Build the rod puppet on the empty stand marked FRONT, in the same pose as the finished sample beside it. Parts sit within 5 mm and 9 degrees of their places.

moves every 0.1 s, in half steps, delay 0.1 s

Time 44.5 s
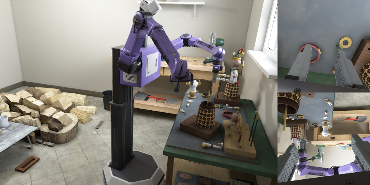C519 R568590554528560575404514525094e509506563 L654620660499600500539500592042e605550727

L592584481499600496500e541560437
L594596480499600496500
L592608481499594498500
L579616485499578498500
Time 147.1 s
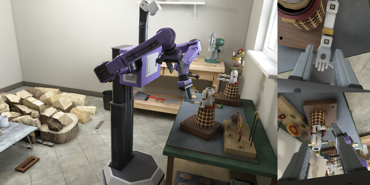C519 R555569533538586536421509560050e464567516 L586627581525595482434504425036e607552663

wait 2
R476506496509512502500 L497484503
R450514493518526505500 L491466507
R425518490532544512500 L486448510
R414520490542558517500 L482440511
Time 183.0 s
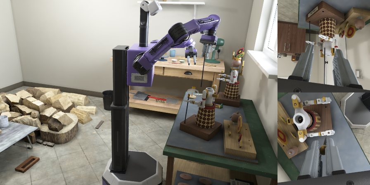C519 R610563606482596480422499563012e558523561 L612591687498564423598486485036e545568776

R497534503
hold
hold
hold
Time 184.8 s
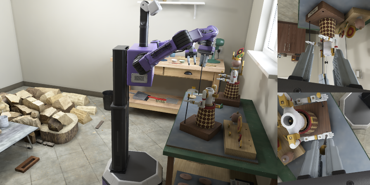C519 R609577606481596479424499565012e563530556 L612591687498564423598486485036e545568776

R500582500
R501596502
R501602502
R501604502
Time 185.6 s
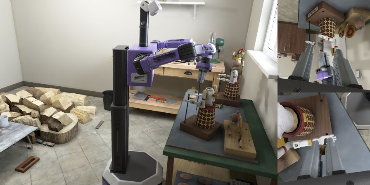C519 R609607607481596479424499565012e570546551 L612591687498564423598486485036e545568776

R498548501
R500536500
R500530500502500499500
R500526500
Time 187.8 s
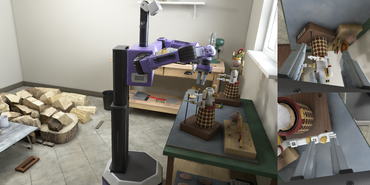C519 R609607607483597484426498567025e568548548 L628608680506579439594474476062e561560768

R410472385551538471500 L611612459586526455500
R406482385562546472500 L607608466586526461500
R408488390567548474500 L607606473586526467500e602492328
R411490394571548479500 L606606477582526473500e589526320
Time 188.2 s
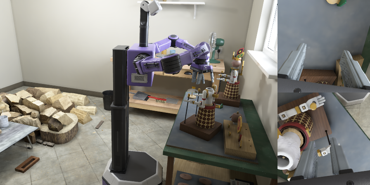C519 R595601589499599515440488579025e540558519 L648628673523595481580470447062e583553746

R414490395574548482500 L605610480578524481500
R412490391576546486500 L596610485565520485500
R408488384579542489500 L587608495552516490500
R405488381574536493500 L568594506533510492500
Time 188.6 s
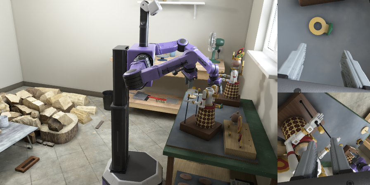C519 R580599570520583552460458582025e493576514 L666647670534592520568491427062e596561715

R404490379566528494500 L547576513
R413492393552520496500 L526550514
R428496411535512498500 L512526511
R451498441519506500500e472492523
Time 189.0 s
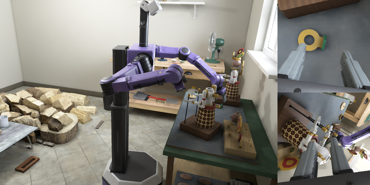C519 R566597552534558574471432567025e466588529 L675660671537587532565500424062e597574701

R476500468509502501500e486490509
hold
hold
hold
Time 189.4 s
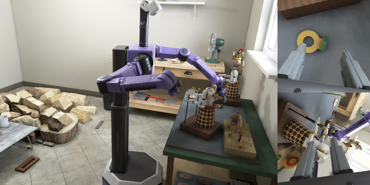C519 R558596542538548579473424559025e462588532 L676662671538587532564500423062e597575701

hold
L503504501502500499464
L512524509503502501500
L522546515
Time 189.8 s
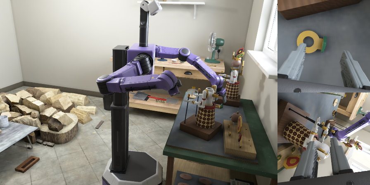C519 R558597542538548579473424559025e463588532 L676662672538587532564500423060e597575701

R500500500 L526558520
L526556518
L521544516
L515532512
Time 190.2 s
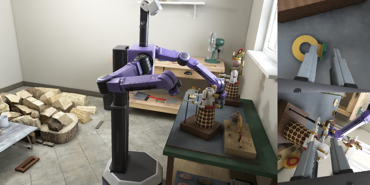C519 R558597542538548579473424559025e463588532 L680671675538587533564501423026e596585696

L509518507
hold
hold
hold
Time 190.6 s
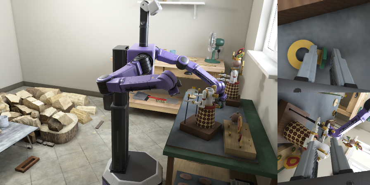C519 R558597542538548579473424559025e463588532 L682675676538587532564501423026e594590693

hold
L500500500500500500474
hold
hold
hold
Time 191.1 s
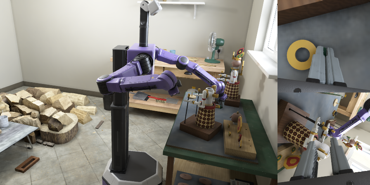C519 R558597542538548579473424559025e463588532 L682675676538587532564501423005e594591693

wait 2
R524494515494490489540 L497474499e511474524
R550490527488478477540 L497444497e516446539
R572484540482462460540 L486404486e523414551
R579482544477450447524 L472384470
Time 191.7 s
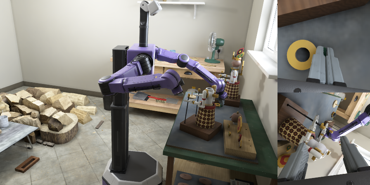C519 R563596544535549580463429560067e465588529 L681670676538586532564501423005e596587696

R577482545475440437500 L455370450
R570482541476436432500 L439368435500500500500
R564484537479436429500 L431372425498502494500e493396515
R560484536483436428500 L432378422494506483500e485398518
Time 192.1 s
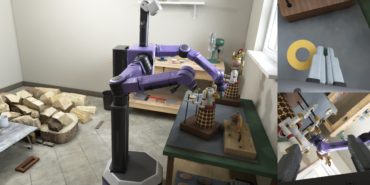C519 R576593552524549584422459547082e480585519 L674648667539586532563500423005e597568703

R557486535485436427500 L445392428484512461500e480402533
R557486535487436426500 L458408434475520441500e474408541
R556486533490436425500 L469424443468526427500e476428545
R557486535492436424500 L475434447464530422500e481454543
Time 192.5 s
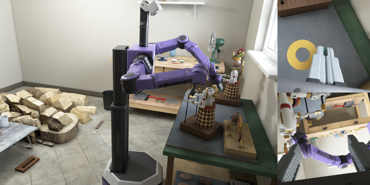C519 R585590557513549586402496518082e495579513 L666631656558578523557482420005e594551708

R557486535497436425500 L478440450461532420500e491484541
R560486536499438426500 L479440452459534421500e500512542
R564486537503438425500 L478440455457536422500e508536540
R567484540505438424500 L476438457457538422500e512550534
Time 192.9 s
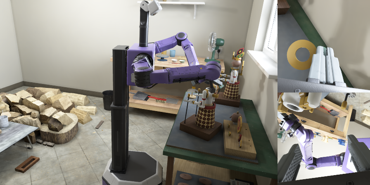C519 R597588564500548588414545475082e511570511 L661619646591540491518441422005e592546715

R578482547507438425500 L473440459455540422500e512532492
R593480554511440428500 L471440459456540424500e506494426
R615476565510454445500 L466440459458544424500e501480377
R631474575506472464500 L466436459460546423500e499498373
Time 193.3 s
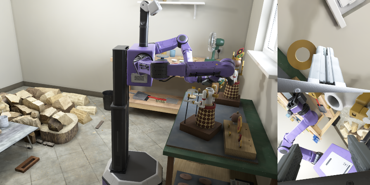C519 R611584572487547587455576453082e531562515 L656608639593491465470425441005e594550714

R640474584 L459434457461548425500e502528399
R642476594502498493500 L454434459461550427500e506550428
R636480602 L448434461462550429500e508558451
R627488606 L445436460466548434500e508560463
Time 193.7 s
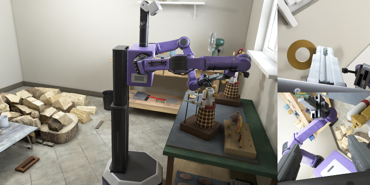C519 R635580586484547587468581451082e557557530 L649597632565444449426438473005e594552696

R594504603 L445442460474540444500e505548473
R559516594 L454450465481530458500e501528478
R525522576 L469466477489518474500e500516489
R505522556 L483480489e501506496
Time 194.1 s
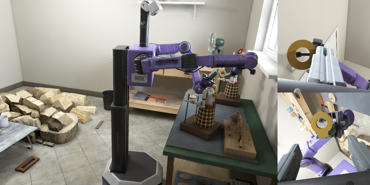C519 R650581604484546587468581451082e574558551 L640588626532421448407462501005e595560690

R497514533
R498508513
hold
R500500500500500500500
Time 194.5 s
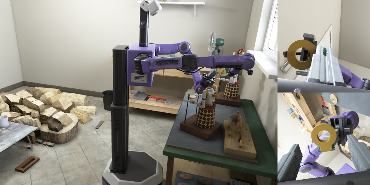C519 R650583609485546587468581451082e575560552 L639586625528419448406465504005e595561690

hold
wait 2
R497512522497500499490
R492522543496500499500
R490530555
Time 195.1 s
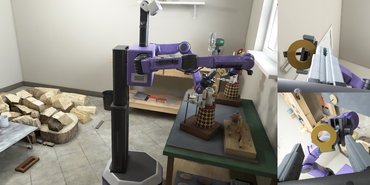C519 R650584611486547587468581451072e575560552 L639586625528419448406465503005e595561690

R489528553
R492524543
R494516532
R498510518
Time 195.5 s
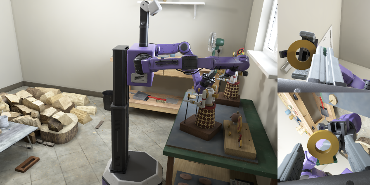C519 R648589619485548586468580450072e575561552 L639586625528419449406465503005e595561690

hold
hold
hold
R500498500500500500460
R500498500500500500460
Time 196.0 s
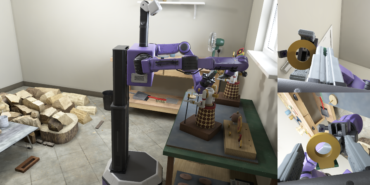C519 R648590622485548586468580450072e575561552 L639586625528419448406465503005e595561690

R500500500500500500460
R498500501500500500490
R498500501500500500490
R497500499500500500490
hold
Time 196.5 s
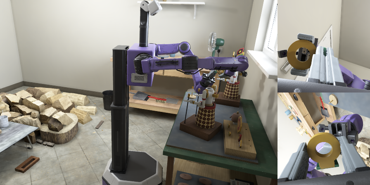C519 R648590622486548586468581450055e575561552 L639586625528419448406465504005e595561690

R500500500
hold
hold
hold
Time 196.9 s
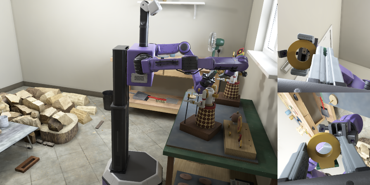C519 R648590621486548587468581450055e575561552 L639586625528419448406465504005e595561690

hold
L500500500500500500521
hold
hold
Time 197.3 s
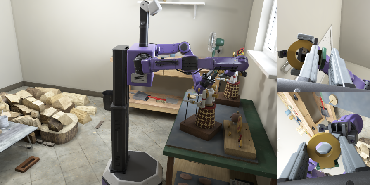C519 R648590621485548586468580450055e575561552 L639586625528419448406465504026e595561690

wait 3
L493516511
L487534522
L480552535
L481556543498498501500
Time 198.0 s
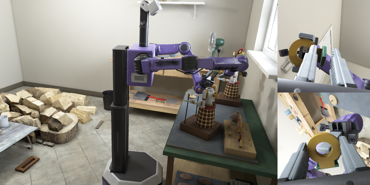C519 R648590621485548586468581450055e575561552 L638589626528419448406465503026e595562691

L491536558494492506500
R497498497496500501500 L504508577488482515500
R484496480484504503500 L525468599480466528500
R470494462466508506500 L538438620473454537500
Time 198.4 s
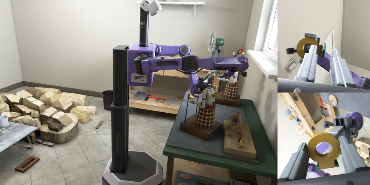C519 R648590621485548586468580450055e575561552 L636596634532419451407463502026e597567699

R457496445446514509500 L541414634465446544500
R454496436427520511500 L534404639457442547500e475436615
R454498431417526512500 L524400640452442551500e464442619
R457498428412532510500 L511402638449446554500e453446619
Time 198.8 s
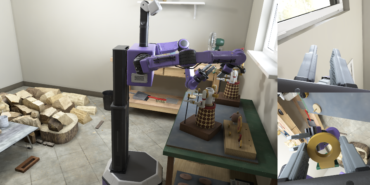C519 R642590613488569571460562433055e569551547 L644583657564425482423438484026e595558718

R457498426410534504500 L494408634447450559500
R453496421411536500500 L477414625446456562500
R443492410420532496500 L459426612446464568500
R431492401435528496500 L446438600446472570500
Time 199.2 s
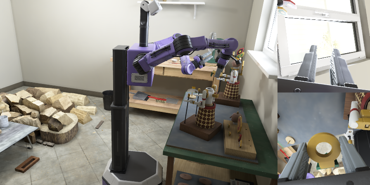C519 R635589601495596529444521420055e561534549 L644567681585453525455412487026e586549738

R421500397459518498500 L433456581448480574500
R420516399478510499500 L424470561449490578500
R434538422 L418484538450500579500
R457554450 L412490516452510581500
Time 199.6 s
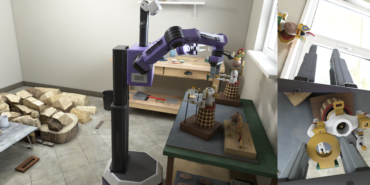C519 R624589586500600501434501425055e549526544 L635559695590496544491401510026e572545755

R479558476 L409494494454520580500
R493550492 L405494478453530578500e447502536
R500530500 L401488461452536574500e459506527
L395478448451544572500e467506520
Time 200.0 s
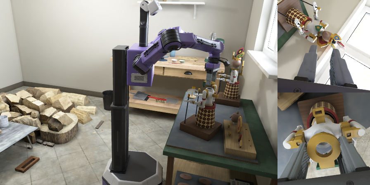C519 R616599577499600499433499426055e545529537 L618557698579555528544418537026e560544763

L389466438452550568500e473502514
L386454435453554564500e482502510
L387446438456556560500e489500506
L393442445458554555500e498500501
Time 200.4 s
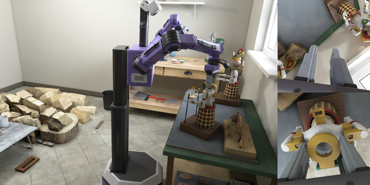C519 R616600577499600499433499426055e545529537 L600552688552585490581455537026e555545767

L410446456465548546500
R500500500 L431456467472538535500
L458472479482524521500
hold
